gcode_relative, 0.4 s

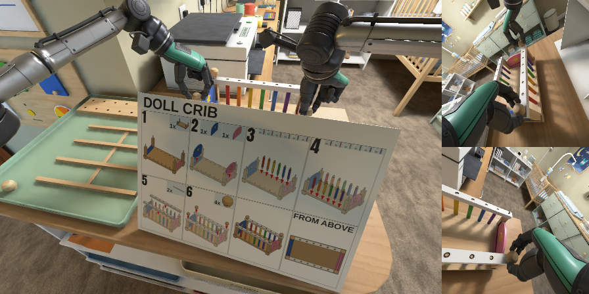R 614 -98 159, -1 0 -100, 86 -50 -1, 21, tips 15 28 124, 24 64 125, 6 64 124, -10 42 56, -22 41 51. L 642 194 162, 2 0 -100, -34 94 0, 21, tips 14 -29 124, 24 -66 125, 6 -65 125, -10 -42 56, -22 -42 51. Base. Head 11 34. Camera 170 18 456, 69 16 -71, 19 -98 -4

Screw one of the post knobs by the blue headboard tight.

T1 G91 G1 X-0.9 Y0.9 Z0.1 A-0.3 B0.2 C-24.9 S5.6
T1 M100 (middle) 0.0 1.2 0.8
T2 G91 G1 X-1.3 Y-0.3 Z-1.2 A0.3 B0.0 C-24.8 S5.6
T2 M100 (thumb) 0.2 -3.8 -2.2
T2 M100 (index) -0.8 1.6 -1.5
T2 M100 (middle) 0.0 2.1 -0.3
